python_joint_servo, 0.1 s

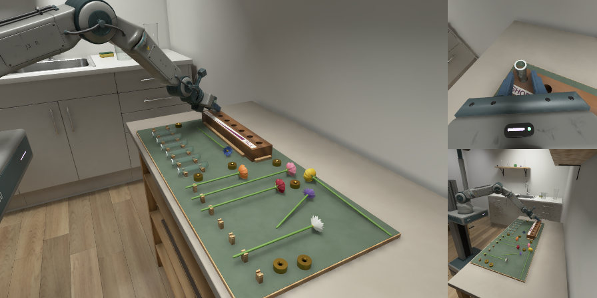R joints -24 69 10 67 -16 -10 3, 765 421 894, 65 50 -57, 60 -80 0, 36. Torso joints 587. Base. Camera 440 -679 1273, 28 85 -44, 95 -33 -2
arm.servo_j([-0.417, 1.196, 0.167, 1.173, -0.282, -0.175, 0.055])
arm.gripper.move(0.036)
torso.move(0.587)
base.move(0.000, 0.000, 0.000)

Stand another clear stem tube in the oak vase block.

arm.servo_j([-0.422, 1.166, 0.154, 1.213, -0.273, -0.185, 0.055])
